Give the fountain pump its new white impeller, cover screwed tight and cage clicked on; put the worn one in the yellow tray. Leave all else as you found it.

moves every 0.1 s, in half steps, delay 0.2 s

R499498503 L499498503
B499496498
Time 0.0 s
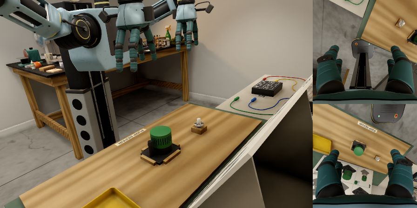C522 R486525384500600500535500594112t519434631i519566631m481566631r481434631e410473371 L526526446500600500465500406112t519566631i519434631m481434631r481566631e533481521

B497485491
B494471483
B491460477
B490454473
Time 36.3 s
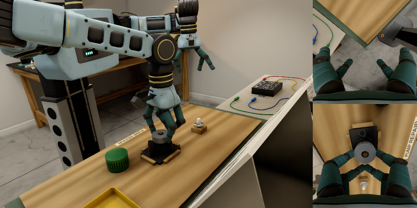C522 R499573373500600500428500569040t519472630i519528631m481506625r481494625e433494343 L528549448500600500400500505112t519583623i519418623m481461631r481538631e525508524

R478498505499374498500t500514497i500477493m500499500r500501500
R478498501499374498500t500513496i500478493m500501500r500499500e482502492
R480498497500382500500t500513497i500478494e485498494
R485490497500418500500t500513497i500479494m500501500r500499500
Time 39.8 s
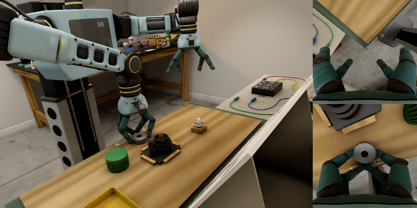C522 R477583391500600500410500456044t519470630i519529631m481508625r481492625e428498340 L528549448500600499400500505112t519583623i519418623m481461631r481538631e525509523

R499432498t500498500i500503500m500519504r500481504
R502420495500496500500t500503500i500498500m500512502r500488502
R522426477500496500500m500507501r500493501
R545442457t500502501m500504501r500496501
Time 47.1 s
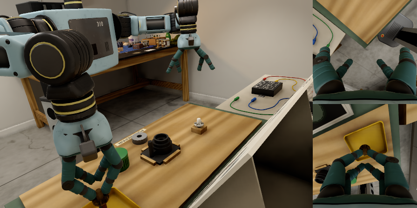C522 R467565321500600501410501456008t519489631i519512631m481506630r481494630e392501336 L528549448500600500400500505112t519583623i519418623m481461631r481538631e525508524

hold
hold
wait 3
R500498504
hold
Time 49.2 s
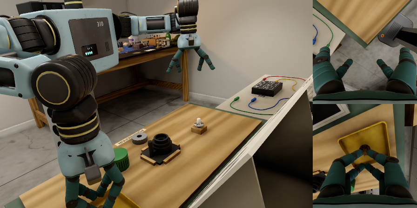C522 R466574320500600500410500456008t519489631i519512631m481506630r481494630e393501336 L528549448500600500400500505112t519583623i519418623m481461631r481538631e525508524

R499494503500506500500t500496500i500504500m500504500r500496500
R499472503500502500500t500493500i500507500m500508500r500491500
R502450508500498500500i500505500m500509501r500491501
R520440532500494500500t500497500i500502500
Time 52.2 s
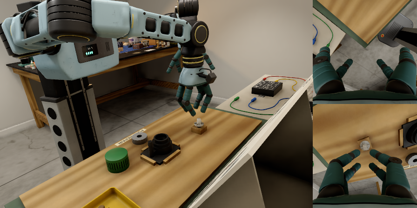C522 R523568398500600500410500456020t519482631i519518631m481518631r481482631e457496363 L528549448500600499400500505112t519583623i519418623m481461631r481538631e525508524

hold
hold
hold
R497512499
R497524499
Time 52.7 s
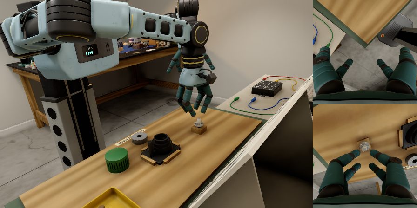C522 R523569398500600500410500456020t519482631i519518631m481518631r481482631e457496362 L528549448500600499400500505112t519583623i519418623m481461631r481538631e525508524

R498534501
R498532501
R498522501
hold
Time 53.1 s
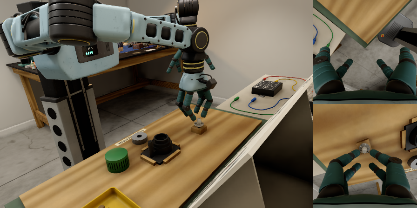C522 R523573398500600500410500456020t519482631i519518631m481518631r481482631e458498363 L528549448500600499400500505112t519583623i519418623m481461631r481538631e525508524

hold
hold
Rt500505500i500494500m500495500r500505500
hold
Rt500505500i500494500r500505500
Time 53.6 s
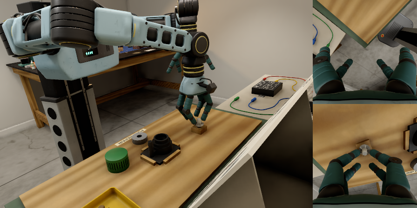C522 R523575398500600500410500456020t519482631i519518631m481518631r481482631e458500363 L528549448500600499400500505112t519583623i519418623m481461631r481538631e525508524

Rt500505500i500494500m500495500r500505500
Rt500503500i500497500m500495500r500505500
Rt500500499i500499499r500505500
Rt500500499m500495500r500505500
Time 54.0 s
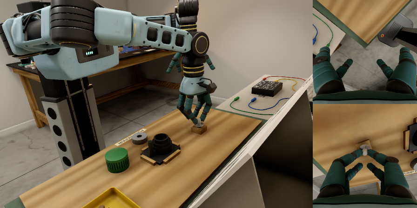C522 R523575398500600500410500456010t519488632i519513632m481512631r481488631e458500363 L528549448500600499400500505112t519583623i519418623m481461631r481538631e525508524

Rm500495500r500505500
Ri500498499m500497500r500503500
Rt500504499i500493498m500496498r500504498
Rt500507497i500488496m500492495r500509495
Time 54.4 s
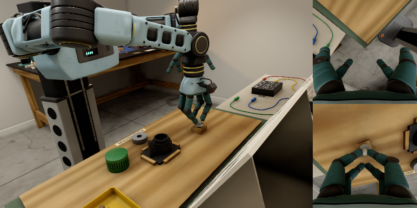C522 R523575398500600500410500456010t519487631i519513631m481507631r481493631e458500363 L528549448500600499400500505112t519583623i519418623m481461631r481538631e525508524

Rt500509496i500486494m500489493r500512493
R497496499t500509496m500489494
R497476499
R497454499
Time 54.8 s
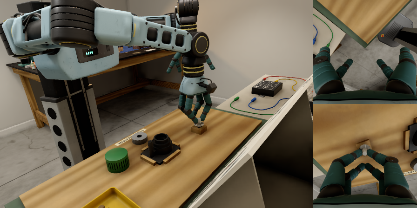C522 R523575398500600500410500456008t519488631i519512631m481506630r481494630e458500363 L528549448500600499400500505112t519583623i519418623m481461631r481538631e525508524

R494432497
R485426493
R462434473e465460469
R437452452
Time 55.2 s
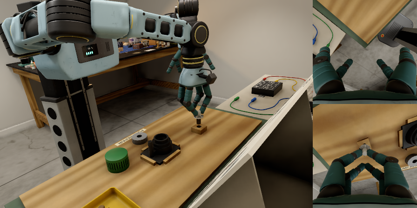C522 R523567397500600500410500456007t519488631i519511631m481506630r481495630e457496362 L528549448500600499400500505112t519583623i519418623m481461631r481538631e525508524

R413474433
R401488424
R398498422
R401502424
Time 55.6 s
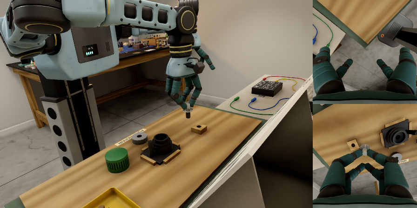C522 R512559389501600500410501455007t519488631i519511631m481506630r481495630e448490354 L528549448499600499400500505112t519583623i519418623m481461631r481538631e525508524

R418510438
R439514456
R463512475
hold
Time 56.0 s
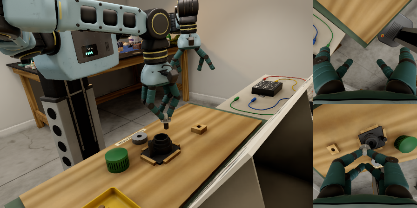C522 R496560376501600500410501456007t519488631i519511631m481506630r481495630e430490343 L528549448500600499400500505112t519583623i519418623m481461631r481538631e525508524

R495502498
hold
hold
hold
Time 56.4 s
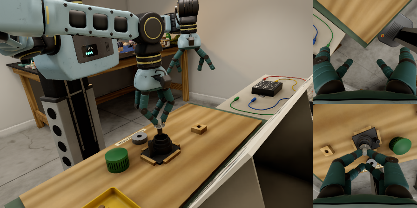C522 R493561374500600500410500456007t519488631i519511631m481506630r481495630e426492340 L528549448500600500400500505112t519583623i519418623m481461631r481538631e525508524

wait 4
R499510503
R497520504
R499526503
R498528501
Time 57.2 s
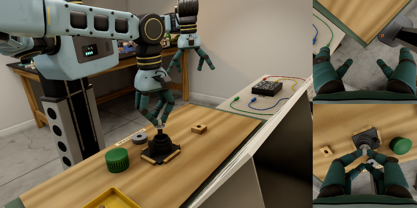C522 R493562374500600500410500456007t519488631i519511631m481506630r481495630e426492341 L528549448500600500400500505112t519583623i519418623m481461631r481538631e525508524

R498528501e511506503
R496530502
R496528502
R498528501
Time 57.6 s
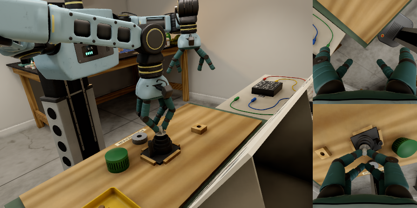C522 R494567374500600500410500455007t519488630i519511631m481506630r481495630e427493341 L528549448500600500400500505112t519583623i519418623m481461631r481538631e525508524

R498518501
hold
hold
hold
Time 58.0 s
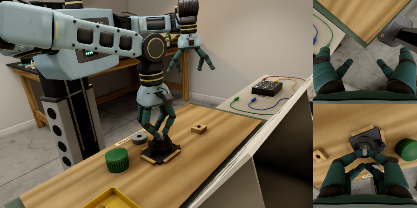C522 R494572375500600500410500456007t519488630i519511631m481506630r481495630e428495341 L528549448500600500400500505112t519583623i519418623m481461631r481538631e525508524

R498496501t500507498i500491497m500492497r500508497
R498492501t500502499i500497499m500497499r500503499
R498484501t500499500i500501500m500501500r500499500
R496474502t500497500i500503500m500503500r500497500
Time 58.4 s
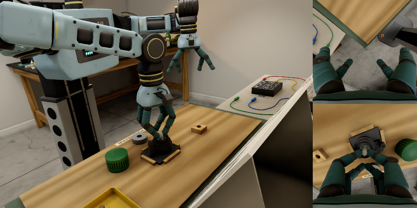C522 R494572375500600500410500456007t519488631i519511631m481506630r481495630e428495341 L528549448500600500400500505112t519583623i519418623m481461631r481538631e525508524

R488466511t500495500i500505500m500505500r500495500
R476466522t500483500i500517499m500519500r500480500
R452476545t500479501i500521500m500526501r500474501
R431490565t500484500r500478500
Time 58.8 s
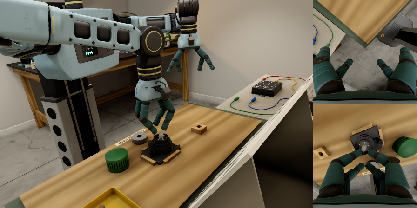C522 R493567376500600500410500456016t519484631i519516631m481510630r481490631e427494341 L528549448500600500400500505112t519583623i519418623m481461631r481538631e525508524

R422514575r500487500e490496499
R427536570m500506500r500494500
R447552549r500497500
R471554527501498502500
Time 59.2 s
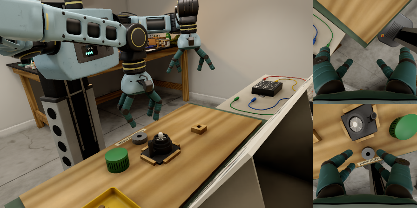C522 R481566386501600500410501456053t519465631i519534631m481533631r481467631e424492340 L528549448500600500400500505112t519583623i519418623m481461631r481538631e525508524

R487538509
R495518503
hold
R498500501
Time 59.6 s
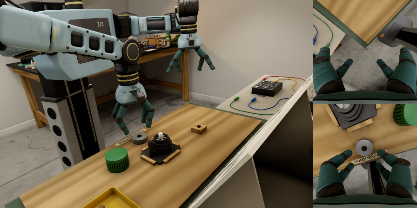C522 R476575391500600500411500455055t519465631i519535631m481535631r481465631e425495340 L528549448500600500400500505112t519583623i519418623m481461631r481538631e525508523

hold
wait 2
R499514503
R499528503
R501538502
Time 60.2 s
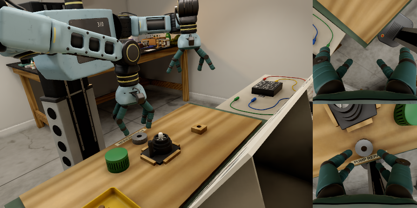C522 R476575391500600500411500455055t519465631i519535631m481535631r481465631e425495340 L528549448500600500400500505112t519583623i519418623m481461631r481538631e525508524

R501536502
R499526503
hold
hold
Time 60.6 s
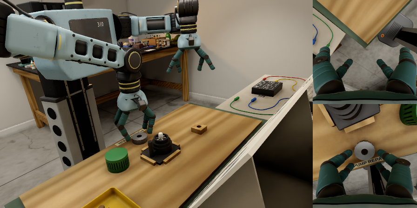C522 R477581391500600500411500455055t519465631i519535631m481535631r481465631e427498340 L528549448500600500400500505112t519583623i519418623m481461631r481538631e525508524

hold
R498498501500504500500t500506500i500494500m500494500r500506500
R500498500500506500500t500503499i500495499m500495499r500505499
R500500500500506500500t500516497i500476494m500476494r500524494
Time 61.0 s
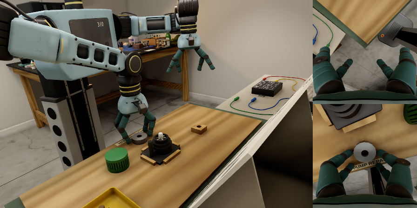C522 R477582391500600500411500455054t519465631i519535631m481535631r481465631e428498340 L528549448500600500400500505112t519583623i519418623m481461631r481538631e525508524

R500496500500506500500t500505500i500495500m500495500r500505500
R498478501t500498501i500502501m500497501r500503501
R498454501500500500500t500512498i500480495m500487497r500513497
R502432499500496500500t500527491i500459482m500466483r500534483e486466499
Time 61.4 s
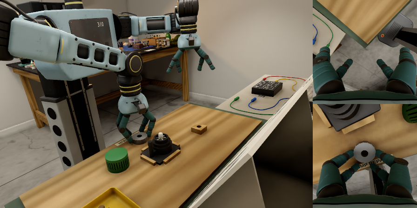C522 R477582391500600500409500458043t519470631i519529631m481522630r481478629e428498340 L528549448500600500400500505112t519583623i519418623m481461631r481538631e525508524

R507420492500494500500t500537482i500448466m500455468r500545468
R526426472500494500500t500533485i500453472m500472480r500528480
R547442452t500527490i500459479m500484490r500516490
R565468435t500521493i500464484m500490495r500510495
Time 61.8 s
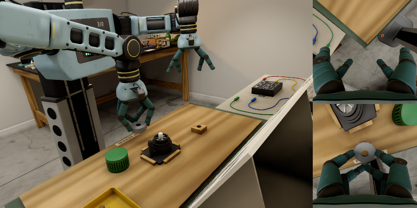C522 R478570390500600500410500457039t519473630i519528631m481505624r481495624e425494340 L528549448500600500400500505112t519583623i519418623m481461631r481538631e525508524

R571488429t500518495i500468487m500493497r500507497
R559502438t500516496i500471489m500496498r500504498
R543508454t500516496i500473490m500497498r500503498
R525508475t500515496i500474491m500497499r500503499
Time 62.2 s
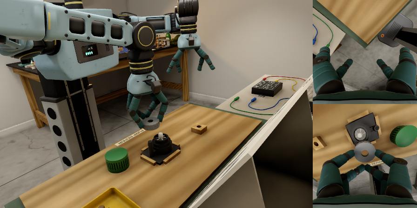C522 R489565379499600501410500455040t519472630i519528631m481506625r481494625e425492340 L528549448500600500400500505112t519583623i519418623m481461631r481538631e525508524

Ri500475491m500498499r500502499
hold
hold
hold
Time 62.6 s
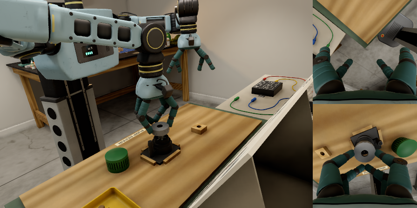C522 R494566374500600500410500455040t519472630i519528631m481506625r481493625e427493341 L528549448500600500400500505112t519583623i519418623m481461631r481538631e525508524

R498510501499500498500
R496520502
R496524502
R496522502
R498520501
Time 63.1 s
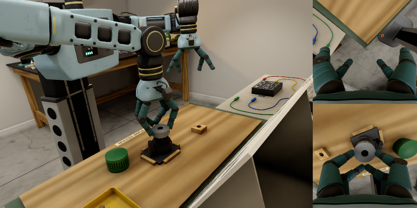C522 R494568374500600500411500455040t519472630i519528631m481507625r481493625e427494341 L528549448500600500400500505112t519583623i519418623m481461631r481538631e525508524

R498518501e505502502
R498512501500504500500e509498504
R501506502500516500500
R506502503500552500500
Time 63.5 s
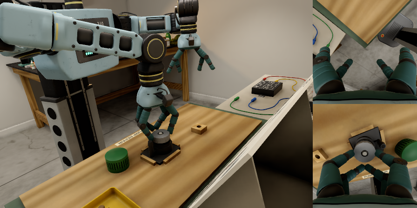C522 R493572374500600500410500456040t519471630i519528631m481507625r481493625e428495341 L528549448500600500400500505112t519583623i519418623m481461631r481538631e525508524

R514502504500590500500
R519502501500618500500
R520502498500628500500
R519502494500630500500e519494510
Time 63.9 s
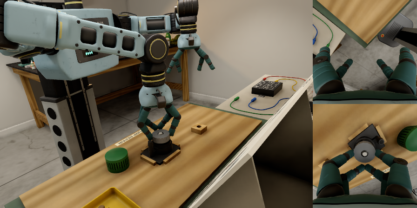C522 R495572375500600500401500489040t519471630i519528630m481507625r481493625e430495341 L528549448500600499400500505112t519583623i519418623m481461631r481538631e525508524

R518502490499630498500t500516496i500474491m500496498r500504498
R516502487499632498500
R514502483499632498500
R510502481502632499500
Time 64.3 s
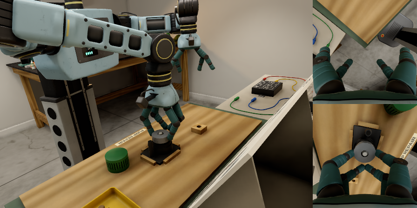C522 R499572374500600499422500563040t519472630i519528630m481506625r481493625e433494343 L528549448500600499400500505112t519583623i519418623m481461631r481538631e525508524

R506502478502630499500
R501502477499630498500e497496499
R497502479499624498500e498490501
R496502484499588498500e497496499
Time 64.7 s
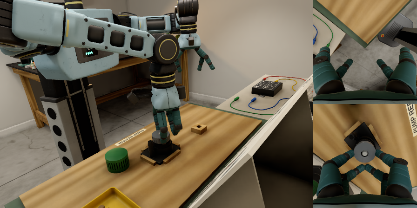C522 R501572371500600500491500600040t519472630i519528630m481506625r481493625e433494343 L528549448500600499400500505112t519583623i519418623m481461631r481538631e525508524

Re500498500
hold
R499502498500504500500
hold
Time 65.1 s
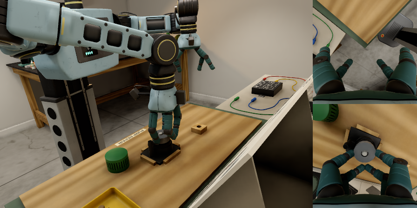C522 R500572368500600500538500593040t519472630i519528630m481506625r481493625e432493343 L528549448500600499400500505112t519583623i519418623m481461631r481538631e525508524

hold
R499502498498498501500t500512498i500479494m500497499r500503499
R500502500498494501500t500504500i500493499m500499500r500501500
Rt500499500i500501500m500501500r500499500
R498502501500486500500t500497500i500503500m500503500r500497500
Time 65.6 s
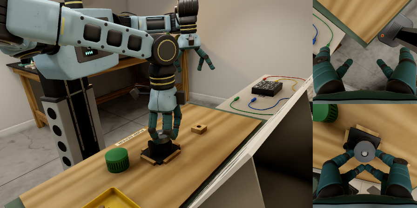C522 R500572368500600500538500592041t519471630i519528630m481506625r481493625e432493343 L528549448500600499400500505112t519583623i519418623m481461631r481538631e525508524

R500502509500450500500t500495500i500505500m500505500r500495500
R502500517500408500500t500491500i500508500m500520504r500480504
R499498523499380498500t500495500i500509500m500522505r500478505
R496498525499372498500t500499500i500503500m500520504r500480504
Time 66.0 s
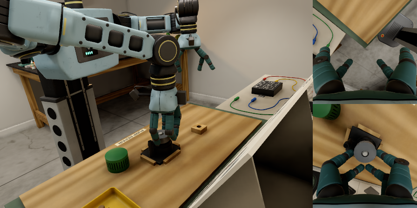C522 R500573369500600500527500596048t519468630i519532631m481509625r481491625e433493343 L528549448500600500400500505112t519583623i519418623m481461631r481538631e525508524

R490498524500368500500i500499500m500512502r500488502
R486498521500368500500m500507501r500493501e500502500
R483498519500368500500e497500499
R479498516500368500500e494502497
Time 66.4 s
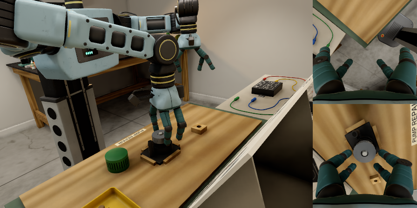C522 R500573372500600500463501593058t519464631i519538631m481529630r481470630e433495343 L528549448500600500400500505112t519583623i519418623m481461631r481538631e525508524

R476498511500368500500e487504493
R474500507500368500500m500501500e485502493
R473500501500368500500
R474498498500374500500
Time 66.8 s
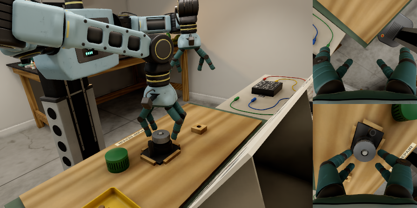C522 R497573375500600499404500527056t519464631i519536631m481534631r481466631e432495342 L528549448500600499400500505112t519583623i519418623m481461631r481538631e525508524

R481498499500412500500
R490498499
R496498500500486500500
hold
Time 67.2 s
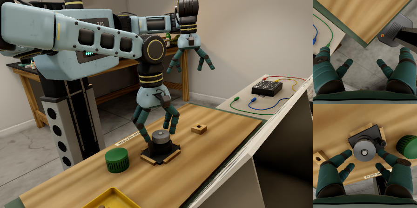C522 R493573375500600500410500456056t519464631i519536631m481535631r481466631e428495341 L528549448500600500400500505112t519583623i519418623m481461631r481538631e525508524

hold
R500500500500504500500t500506500i500494500m500494500r500506500
R501500502500506500500t500503500i500495500m500495500r500505500
R501500502500506500500t500515498i500476495m500476495r500524495
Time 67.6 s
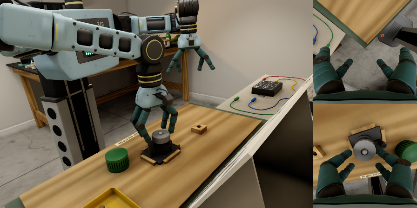C522 R493573375500600500413500450056t519464631i519536631m481535631r481466631e428495341 L528549448500600500400500505112t519583623i519418623m481461631r481538631e525508524

R501498502500514500500t500505500i500495500m500495500r500504500
R507500505500550500500t500499501i500502501m500497501r500503501
R515500506500594500500t500514497i500479495m500486496r500514496e521498509
R523502504500622500500t500529490i500458481m500465482r500536482e525494512
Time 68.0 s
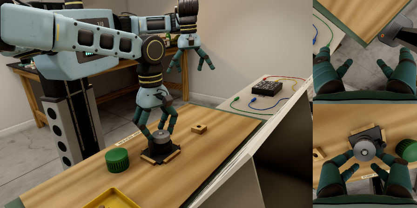C522 R493573375500600500411500454042t519470630i519528630m481520629r481480629e428495341 L528549448500600500400500505112t519583623i519418623m481461631r481538631e525508524

R525502500500634500500t500537482i500448467m500456468r500544468e525494512
R524500494500636500500t500533485i500453472m500473481r500526481e522496511
R521500488500636500500t500530489i500456478m500481489r500519489
R516500484500636500500t500525492i500461483m500486493r500513493
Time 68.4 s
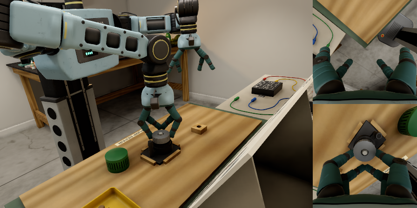C522 R497573376500600500401500517039t519472630i519528631m481505624r481495624e432495342 L528549448500600500400500505112t519583623i519418623m481461631r481538631e525508524

R514500481499636498500t500522494i500465486m500490496r500510496
R509500479499636498500t500520495i500469489m500493497r500507497
R505500477499636498500t500518495i500472490m500495498r500505498e501494502
R500500475500636500500t500516496i500475492m500498499r500502499e498492501
